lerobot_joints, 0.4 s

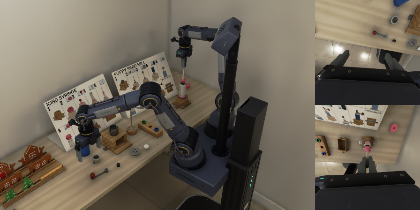R joints -9 18 -27 84 -11 74 -16, 455 -366 1090, 0 1 -100, 3 -100 -1, 7. L joints 18 17 -21 84 -11 68 -34, 400 501 1042, 0 0 -100, 0 -100 0, 110. Torso joints 540. Base. Camera -676 1398 2322, 49 -64 -59, -80 -60 1
{"right_j1.pos": -9.4, "right_j2.pos": 18.0, "right_j3.pos": -27.5, "right_j4.pos": 84.2, "right_j5.pos": -11.2, "right_j6.pos": 74.5, "right_j7.pos": -15.6, "right_grip.pos": 6, "left_j1.pos": 17.5, "left_j2.pos": 17.5, "left_j3.pos": -20.5, "left_j4.pos": 83.8, "left_j5.pos": -10.7, "left_j6.pos": 68.0, "left_j7.pos": -33.5, "left_grip.pos": 100, "t1.pos": 539.6, "forward.pos": 0.0, "left.pos": 0.0, "turn_left.pos": 0.0}

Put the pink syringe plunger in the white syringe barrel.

{"right_j1.pos": -9.5, "right_j2.pos": 18.1, "right_j3.pos": -27.5, "right_j4.pos": 85.4, "right_j5.pos": -11.6, "right_j6.pos": 72.9, "right_j7.pos": -15.2, "right_grip.pos": 0, "left_j1.pos": 17.5, "left_j2.pos": 17.5, "left_j3.pos": -20.5, "left_j4.pos": 83.7, "left_j5.pos": -10.7, "left_j6.pos": 68.0, "left_j7.pos": -33.5, "left_grip.pos": 100, "t1.pos": 539.6, "forward.pos": 0.0, "left.pos": 0.1, "turn_left.pos": 0.0}
